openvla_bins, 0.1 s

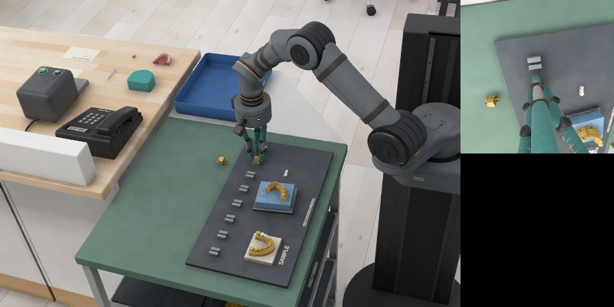R 79 2 1821, 10 74 66, 96 -24 13, 20. Base. Camera 1255, -9 -74 -66

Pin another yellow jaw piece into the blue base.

128 126 126 128 128 128 34 128 128 128
